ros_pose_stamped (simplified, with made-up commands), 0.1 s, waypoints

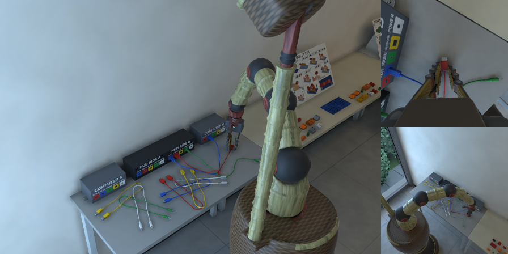R 633 -284 23, 0 0 -100, -83 -56 0, 19. Base. Camera -592 879 1423, 65 -46 -61, -57 -82 3
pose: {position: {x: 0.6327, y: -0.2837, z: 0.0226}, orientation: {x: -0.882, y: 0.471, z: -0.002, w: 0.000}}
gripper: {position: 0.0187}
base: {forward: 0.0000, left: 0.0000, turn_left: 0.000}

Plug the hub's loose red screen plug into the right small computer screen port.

pose: {position: {x: 0.6317, y: -0.2810, z: 0.0367}, orientation: {x: -0.885, y: 0.466, z: -0.002, w: -0.001}}
gripper: {position: 0.0091}
base: {forward: -0.0003, left: 0.0000, turn_left: 0.000}
